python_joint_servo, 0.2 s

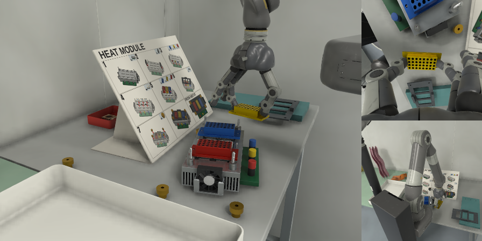R joints -18 26 -18 140 25 19 -38, 400 6 100, 1 1 -100, 99 11 1, 68, tips 0 -47 176, 30 100 174, 0 45 178, -30 102 173. Torso joints 846. Base. Camera -67 699 361, 69 -64 -35, -68 -73 0
arm.servo_j([-0.316, 0.455, -0.319, 2.448, 0.440, 0.335, -0.672])
arm.gripper.move(0.068)
arm.move_thumb(0.000, -0.047, 0.176)
arm.move_index(0.030, 0.100, 0.174)
arm.move_middle(0.000, 0.045, 0.178)
arm.move_ring(-0.030, 0.102, 0.173)
torso.move(0.846)
base.move(0.000, 0.000, 0.000)

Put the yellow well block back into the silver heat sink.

arm.servo_j([-0.519, 0.361, -0.411, 2.462, 0.289, 0.437, -0.564])
arm.gripper.move(0.053)
arm.move_thumb(0.000, -0.031, 0.173)
arm.move_index(0.030, 0.097, 0.176)
arm.move_middle(0.000, 0.021, 0.174)
arm.move_ring(-0.030, 0.095, 0.176)
